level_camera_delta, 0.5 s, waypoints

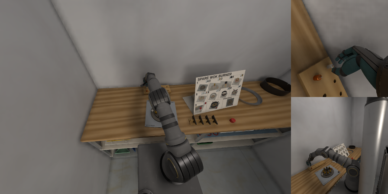R 9 629 689, 14 98 13, -38 -7 92, 22, tips 13 22 104, 20 57 106, 5 57 105. Base. Camera 693, 0 76 65, 100 0 0

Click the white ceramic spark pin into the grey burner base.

R501527500500500500498t500501500i500499500m500499500 B500500500
